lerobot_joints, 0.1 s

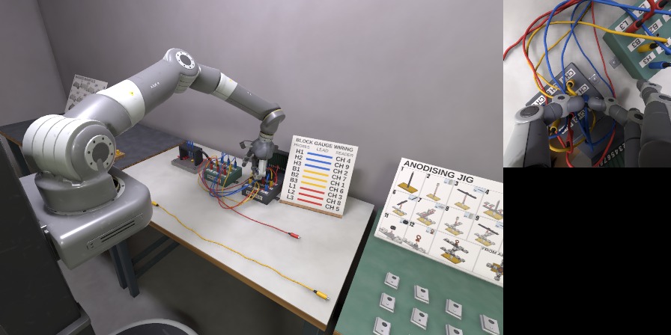R joints -23 72 -46 69 -98 -83 123, 708 24 79, -12 15 -98, 64 77 4, 5, tips 0 -17 159, 30 95 176, 0 11 161, -30 95 176. Torso joints 850. Camera -100 -551 667, 70 52 -49, 61 -79 4
{"j1.pos": -23.2, "j2.pos": 72.2, "j3.pos": -46.5, "j4.pos": 69.1, "j5.pos": -98.4, "j6.pos": -82.9, "j7.pos": 122.6, "grip.pos": 3, "thumb_x.pos": 0.0, "thumb_y.pos": -16.5, "thumb_z.pos": 158.8, "index_x.pos": 30.3, "index_y.pos": 95.0, "index_z.pos": 176.2, "middle_x.pos": 0.0, "middle_y.pos": 11.4, "middle_z.pos": 161.1, "ring_x.pos": -30.3, "ring_y.pos": 94.8, "ring_z.pos": 176.5, "t1.pos": 850.1}

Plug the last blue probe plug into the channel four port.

{"j1.pos": -23.2, "j2.pos": 72.8, "j3.pos": -46.3, "j4.pos": 69.0, "j5.pos": -98.3, "j6.pos": -82.3, "j7.pos": 122.4, "grip.pos": 0, "thumb_x.pos": 0.0, "thumb_y.pos": 4.3, "thumb_z.pos": 145.1, "index_x.pos": 30.3, "index_y.pos": 94.5, "index_z.pos": 176.3, "middle_x.pos": 0.0, "middle_y.pos": -19.9, "middle_z.pos": 138.1, "ring_x.pos": -30.3, "ring_y.pos": 94.4, "ring_z.pos": 176.3, "t1.pos": 849.5}
